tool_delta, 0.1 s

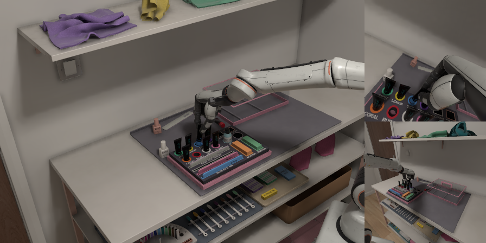R 33 818 1285, -23 97 4, -49 -15 86, 0, tips 21 56 176, 23 79 177, 9 64 89, -14 60 80, -31 59 72. Base. Camera 931, -2 52 85, 100 5 0

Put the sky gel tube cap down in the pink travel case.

R504500503500492499501t502514495i502488495m500499500r500500500l501500500 B500500500
